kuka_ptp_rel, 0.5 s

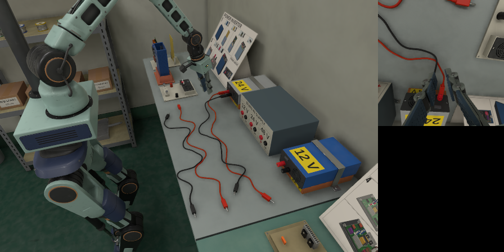R joints -29 51 -8 94 15 21 -13, 584 244 100, 24 10 -97, -42 91 -1, 22. Torso joints 408. Base. Camera 267 -780 731, 16 76 -63, 96 -25 -7

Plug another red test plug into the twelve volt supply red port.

PTP_REL {A1 9.11, A2 -3.04, A3 11.58, A4 6.67, A5 -6.39, A6 -2.45, A7 -18.46}
